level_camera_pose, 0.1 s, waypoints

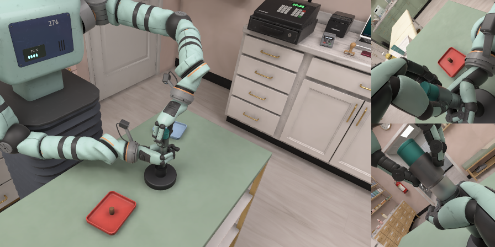R 31 561 615, 83 0 55, 55 1 -83, 0, tips 17 51 94, 18 33 58, 4 32 56. L -7 502 581, 0 100 1, 50 -1 87, 20, tips 12 -23 104, 21 -55 105, 6 -56 105. Base. Camera 664, 6 61 79, 99 -10 0
R508640404583500555555501417000t500500500i500500500m500500500 L498626395500600501550499587020t500500500i500500500m500500500 B500500500

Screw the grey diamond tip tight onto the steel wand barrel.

R508640404583500556556500417000t504510493i499501496m500504494 L498625395500600500582500557006t502482494i499508498m499508496
